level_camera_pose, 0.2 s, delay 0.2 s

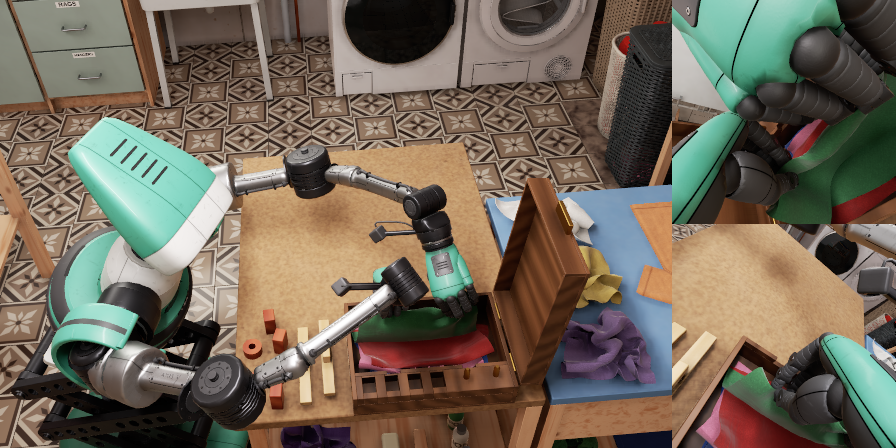R 46 1059 845, -4 100 -3, -6 3 100, 0, tips 14 46 122, 22 56 126, 3 47 125, -12 47 122, -28 49 110. L 179 1074 859, 31 95 2, -6 -1 100, 0, tips 14 -37 125, 19 -50 125, 4 -49 126, -12 -47 122, -27 -49 109. Base. Camera 1171, -3 70 72, 100 4 0
R512765461496600497494503600000t500500500i500500500m500500500r500500500l500500500 L545768465531595502494499600000t500500500i500500500m500500500r500500500l500500500 B500500500

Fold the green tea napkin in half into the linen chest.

R512763463496600499494500600000t503511495i499490496m501497499r500501500 L545766466t503480493i500511496m501507497
